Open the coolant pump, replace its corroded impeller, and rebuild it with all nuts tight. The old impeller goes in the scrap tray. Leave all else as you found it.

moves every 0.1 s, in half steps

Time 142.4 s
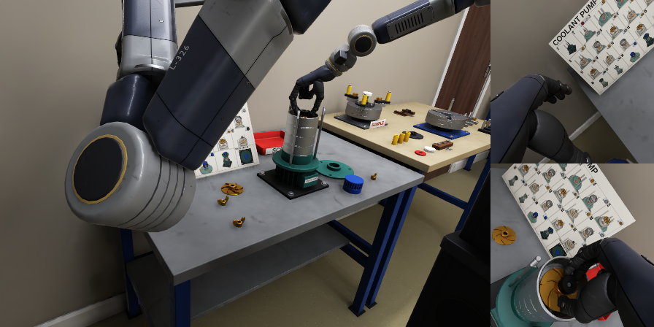C525 R546560480500600500412501547029t515525624i524569626m506569625r490541565l478539559e637469458 L456537401500600500541500409096t515512623i521394624m504394625r487393622l472396602e474536319

R502500495500542500500e499516503
R501500497500556500500
R500498500500574500500e488564508
R500498500500588500500
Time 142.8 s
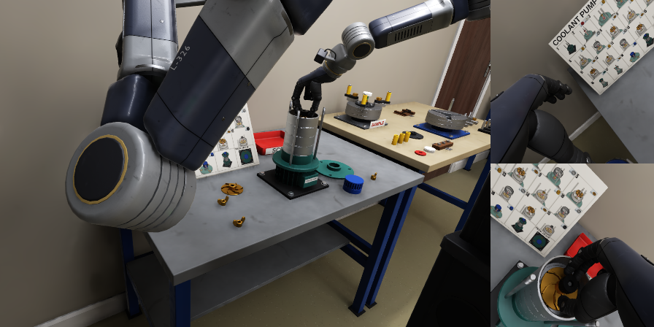C525 R546560480500600499443501582029t515525624i524569626m506569625r490541565l478539559e636478459 L456537401500600500541500409096t515512623i521394624m504394625r487393622l472396602e474536319

R497498499502600499500r500500501e433556519
R497498499502608499500e409544520
R499498498502610499500
R501500497499612498500e395540507
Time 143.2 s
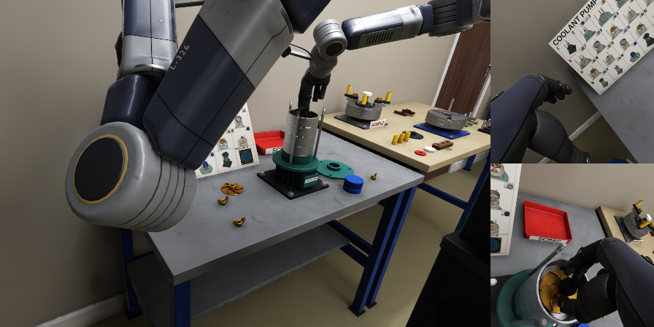C525 R546560480499600500509500600029t515525624i524569626m506569625r490541566l478539559e620489462 L456537401500600500541500409096t515512623i521394624m504394625r487393622l472396602e474536319

R502502499499612498500
R502500499499596498500
R504502495498554496500
hold
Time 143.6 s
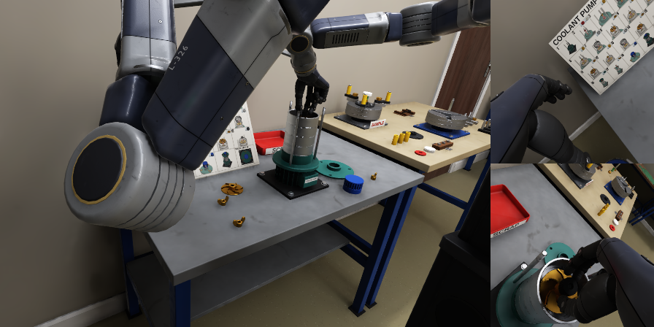C525 R546560480500600500568500573029t515525624i524569626m506569625r490541566l478539559e604496461 L456537401500600500541500409096t515512623i521394624m504394625r487393622l472396602e474536319

R504500498500502500500
R504498498e496492502
hold
hold
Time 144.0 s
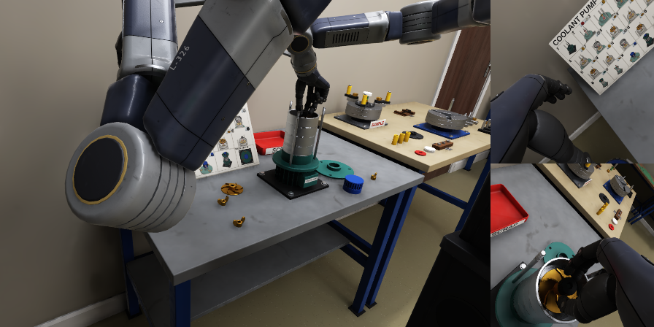C525 R546560480500600500569500573029t515525624i524569626m506569625r490541566l478539559e603495461 L456537401500600500541500409096t515512623i521394624m504394625r487393622l472396602e474536319

Rt500505500i500494500m500495500
R502500499498498501500
R502500499498496501500t500505500i500494500m500495500
R502498499500490500500t500505499i500497499m500498499
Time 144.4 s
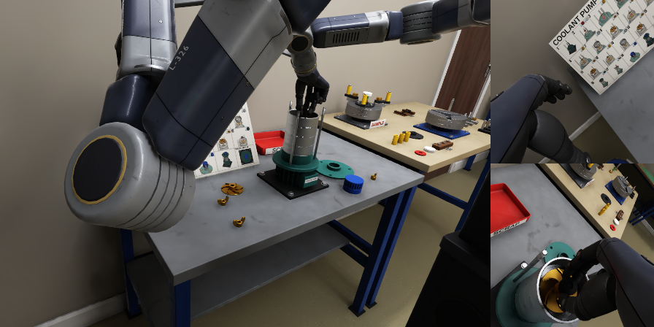C525 R546560480500600499567501574021t515528625i524564626m507564626r490541566l478539559e604495461 L456537401500600500541500409096t515512623i521394624m504394625r487393622l472396602e474536319

R501498497500458500500t502517495i499491497m499492497r500500497l501500498
R501498497501424502500t503529489i498486495m499487494e557474506
R503498496501410502500t503532486i497484494m499485493r500500497l501500497
R505498497500408500500t503532486i497483494m500484493r500500497e583464500
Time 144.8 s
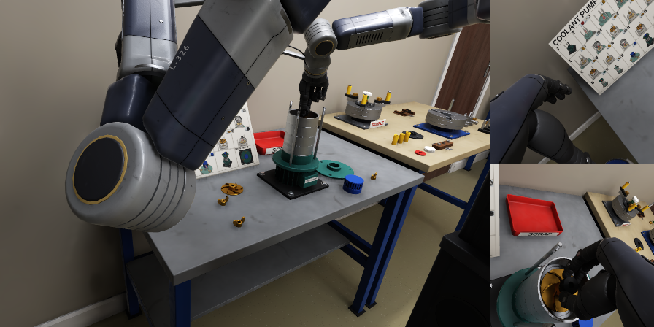C525 R545560480500600500517500598017t516532624i524563625m505564625r490540563l479539557e615491462 L456537401500600500541500409096t515512623i521394624m504394625r487393622l472396602e474536319

R504498500500408500500r500500497l501500497
R504498500501408502500r500500497e586462487
R504498498501406502500t502530487r500500497l500500498
R504498498500408500500t502528489i497485495m499485494l500500498e564450485
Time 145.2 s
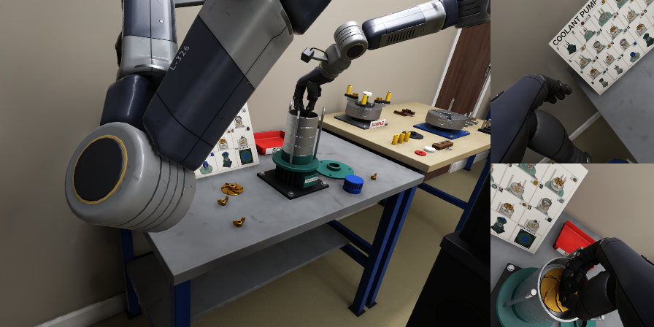C525 R546560480501600500449500586017t516532624i524563625m506564625r490540559l479539554e632483460 L456537401500600500541500409096t515512623i521394624m504394625r487393622l472396602e474536319

R504498500498420501500t502525490i497486495m499486494r500501497l500501498
R503500501498432501500t501523491i497487495m499487494e512440494
R502500499498440501500t501521493i497487496m500487495l500501499
R501498502499450503500t501520493i498488496m500488495r499501499l500501499
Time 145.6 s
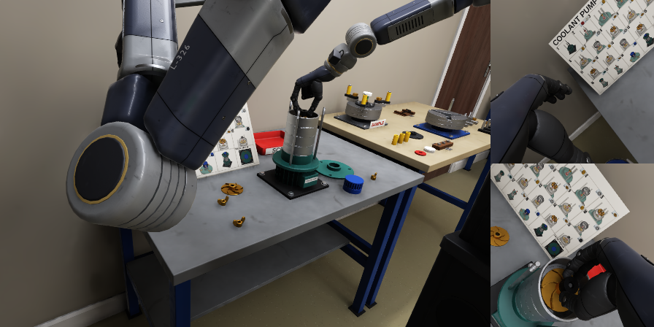C525 R546560480501600499413501549017t515531624i524563625m506564625r490541557l479540552e636469458 L456537401500600500541500409096t515512623i521394624m504394625r487393622l472396602e474536319

R502496504501460502500t501522492i498487496m500487495
R502496504501464502500m500488495r500501499l500501499e521528496
R501496502500462500500e539574493
R501496502500462500500e536590491
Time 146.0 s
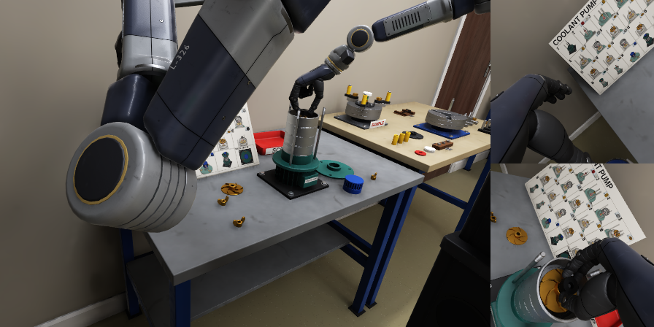C525 R546559480500600500403500522017t515531624i524562625m506564625r490542556l478541551e639473457 L456536401500600500541500409096t515512623i521394624m504394625r487393622l472396602e474536319

R501496502500454500500e523598488
R500494500500436500500e501614488
R500492500498424501500
R502494499498444501500t501521492i498488496m500489495r499501500
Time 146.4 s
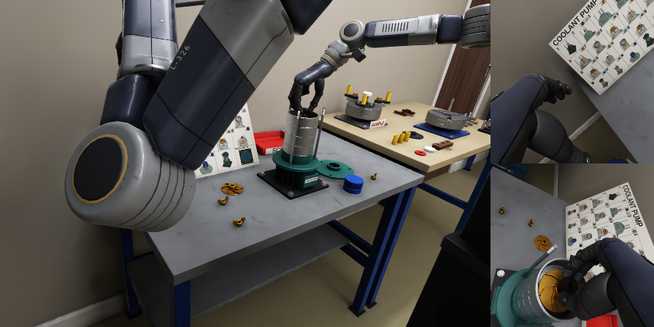C525 R546558480500600500403500476017t515531624i524562626m506564625r490542556l478542551e639494456 L456536401500600500541500409096t515512623i521394624m504394625r487393622l472396602e474536319

hold
R501498497500496500500
Rt501524492i497487496m499488495
R502496499t502526490i497487495m499487494
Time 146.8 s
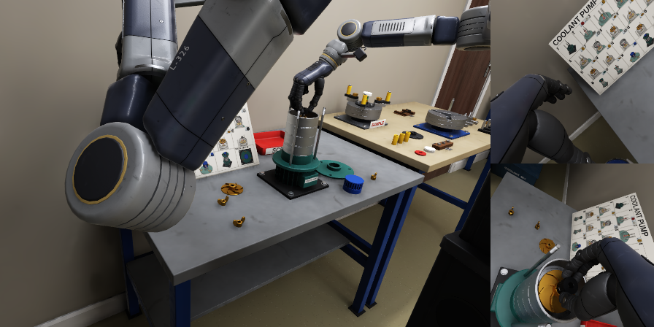C525 R546558480500600500404500471017t515531624i525562626m506564625r489543556l478542551e638495456 L456536401500600500541500409096t515512623i521394624m504394625r487393622l472396602e474536319

R502480499
R502460499t502525491
R518450486500504500500
R539448471500508500500
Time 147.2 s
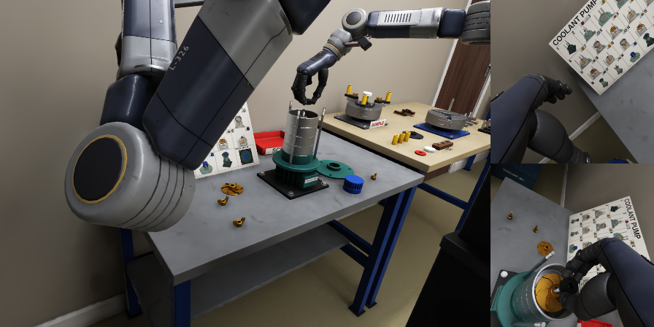C525 R548550479500600500404500473017t515530624i525562625m506563625r489543556l478542551e640492456 L456537401500600500541500409096t515512623i521394624m504394625r487393622l472396602e474536319

R563466456500512500500
R580488445500514500500e584486450
R585502438498514501500e587492437
R585508438498514501500e582496428
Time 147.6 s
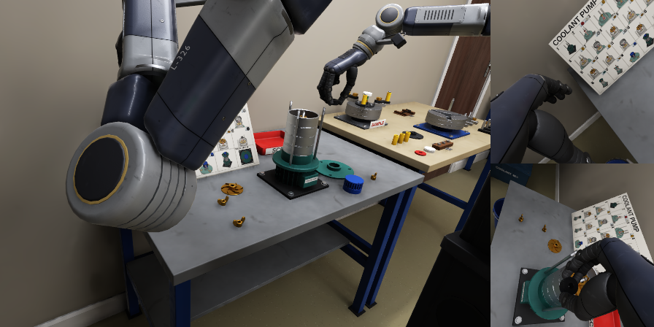C525 R565548467499600500401499484017t515530624i524562625m506563625r489543556l478542551e658489445 L456536401500600500541500409096t515512623i521394624m504394625r487393622l472396602e474536319

R571534450499514498500
R555564463499514498500
R534586474500514500500
R520596483500514500500e509544470
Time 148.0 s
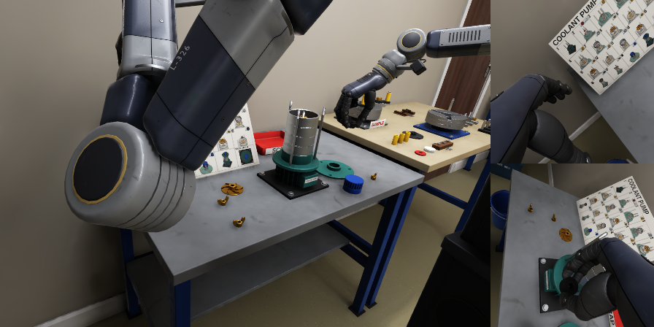C525 R576563460499600500400499495017t515530624i524562625m506563625r489543556l478542551e669495431 L456536401500600500541500409096t515512623i521394624m504394625r487393622l472396602e474536319

R512600489500514500500e499544480
R510602493500514500500e492548484
R506602495500514500500e486552487
R503600496502514499500
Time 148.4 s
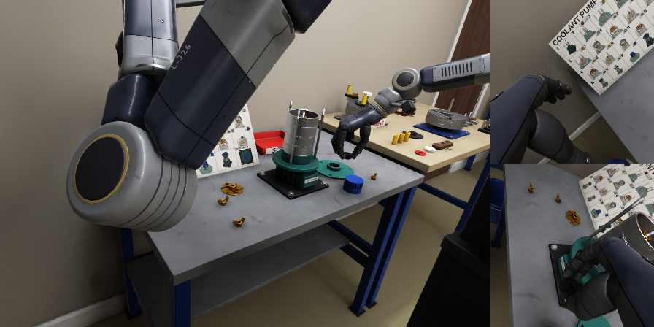C525 R577583459499600499400500504017t515530624i524562625m506563625r489543556l478542551e668505427 L456537401500600500541500409096t515512623i521394624m504394625r487393622l472396602e474536319

R501600497502514499500
R502600499500514500500
R502600499500514500500e472556485
R501596497502512499500e470552486
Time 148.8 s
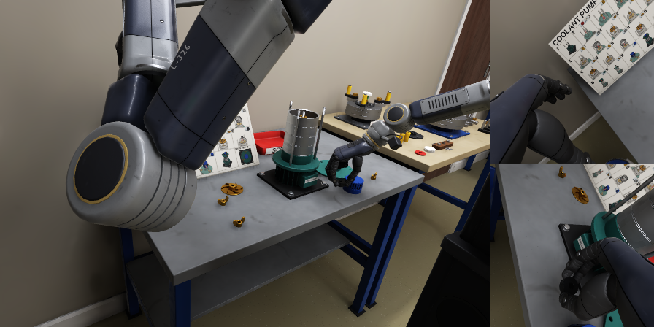C525 R578608459500600499401500516017t515530624i524562625m506563625r489543556l478542551e663518424 L456537401500600500541500409096t515512623i521394624m504394625r487393622l472396602e474536319

R501570497502508499500e476540488
R502538499e485524492
R502516499e494510496
Re497504499
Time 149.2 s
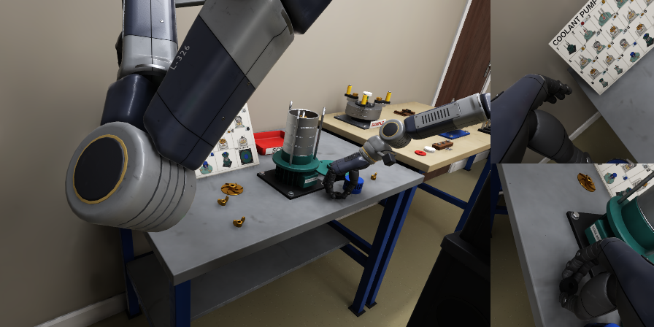C525 R578617458500600500402500518017t515530624i524562625m506563625r489543556l478542551e659524422 L456537401500600500541500409096t515512623i521394624m504394625r487393622l472396602e474536319

hold
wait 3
R499498498
hold
hold
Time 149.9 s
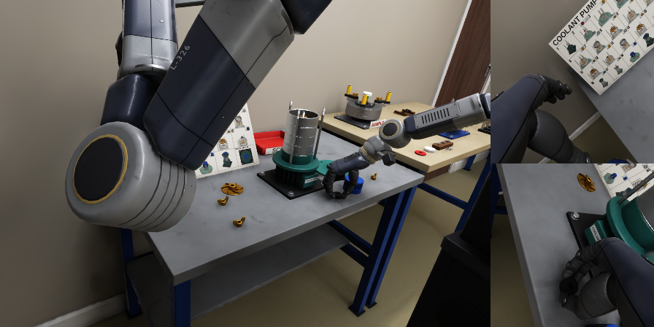C525 R577616458500600500402500518017t515530624i524562625m506563625r489543556l478542551e659524422 L456537401500600500541500409096t515512623i521394624m504394625r487393622l472396602e474536319

Rt503522493i497489497m500490496
Rt501509498i499495499m500496499
Rt500499500i501500500m500501500
Rt500498500i500501500m500502500
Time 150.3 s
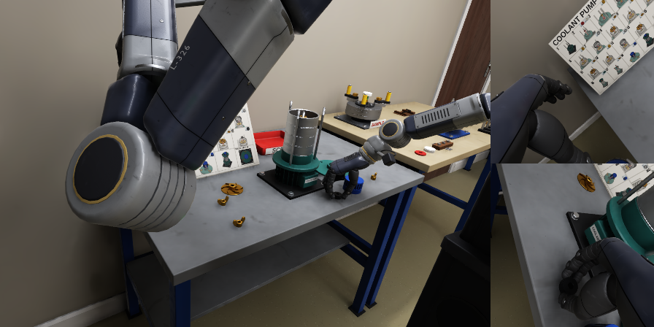C525 R577616458500600500402500518019t515529624i525562626m506564625r489543556l478542551e659524422 L456537401500600500541500409096t515512623i521394624m504394625r487393622l472396602e474536319

Rt500498500i500503500m500503500
Rt500497500i500504500m500504500
Rt500495500i500506500m500505500r500498503l500499503
Rt500496500i499505500m500503500r501497504
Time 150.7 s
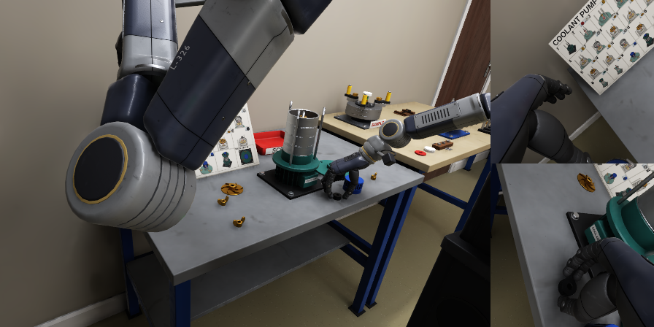C525 R577616458500600500402500518030t515524624i525568626m506570625r490541558l478541552e659524422 L456537401500600500541500409096t515512623i521394624m504394625r487393622l472396602e474536319

Rr500498506l501498506
Rl501499504
Rr500499503l500500503
Rr500500502l500500502
Rr500500502
hold
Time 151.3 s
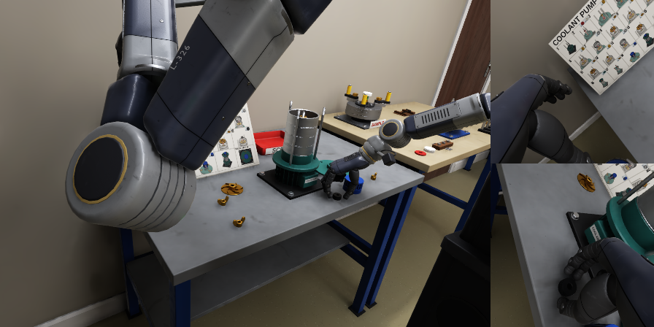C525 R577616458500600500402500518032t515523624i524570626m506570625r490540565l478539558e659524422 L456537401500600500541500409096t515512623i521394624m504394625r487393622l472396602e474536319

Rr500500502l501500501
R502496499t500498500i500502500m500502500
R501464497t500490500i500510500m500511500
R501422497500502500500t500482500i500518500m500518500
R502400499500504500500t500476500i500524500m500524500e536442513
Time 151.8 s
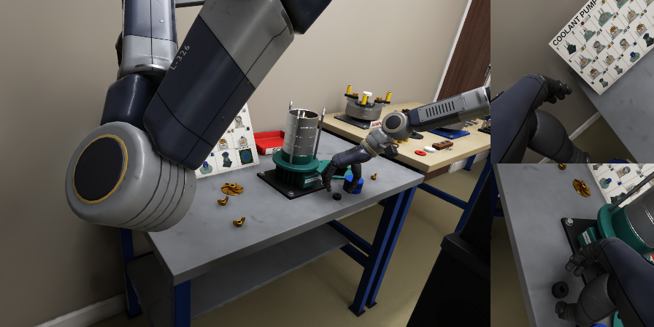C525 R577611458500600500402500519045t515517625i524577626m506577626r490540566l479539559e663520423 L456537401500600500541500409096t515512623i521394624m504394625r487393622l472396602e474536319

R500396500500506500500t500475499i500525499m500525500e532442510
R499396498500506500500t500482498e530448505
R499398498500506500500i500508498e524452503
R499398498498506501500e521454502
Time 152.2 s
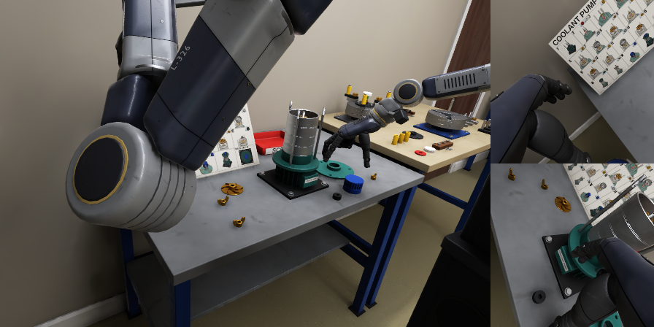C525 R578585459500600500403500523096t515488623i524605624m506605626r490540566l479539559e669508424 L456537401500600500541500409096t515512623i521394624m504394625r487393622l472396602e474536319

R496398502498506501500e518454504
R493398504500506500500e512454510
R489398505500506500500e506450517
R482402509500506500500
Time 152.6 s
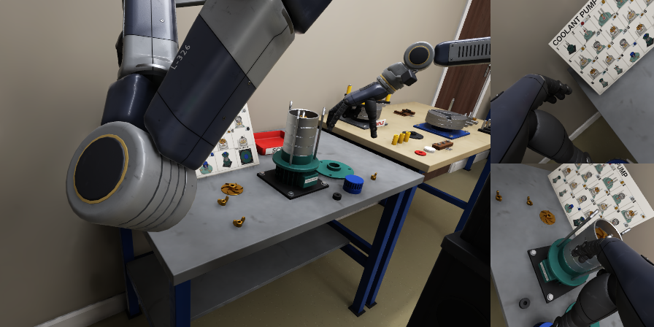C525 R576563460500600500404500528096t515487623i524606624m506606626r490540566l479539559e672497426 L456536401500600500541500409096t515512623i521394624m504394625r487393622l472396602e474536319

R472406516500506500500
R453430531500506500500
R433460546500506500500e445482576
R420482555498506501500e429488581
